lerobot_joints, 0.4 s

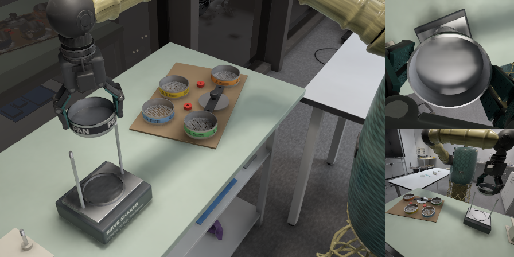R joints 113 7 78 80 115 86 -61, 745 191 292, -1 -1 -100, -76 -66 2, 101. Torso joints 601. Base. Camera 274 795 860, 28 -72 -64, -93 -37 1
{"j1.pos": 113.2, "j2.pos": 6.7, "j3.pos": 77.8, "j4.pos": 80.1, "j5.pos": 114.8, "j6.pos": 86.2, "j7.pos": -61.1, "grip.pos": 90, "t1.pos": 600.8, "forward.pos": 0.0, "left.pos": 0.0, "turn_left.pos": 0.0}

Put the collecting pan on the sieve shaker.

{"j1.pos": 112.9, "j2.pos": 5.5, "j3.pos": 77.9, "j4.pos": 79.3, "j5.pos": 114.6, "j6.pos": 85.6, "j7.pos": -60.6, "grip.pos": 83, "t1.pos": 600.8, "forward.pos": 0.2, "left.pos": 0.0, "turn_left.pos": 0.0}
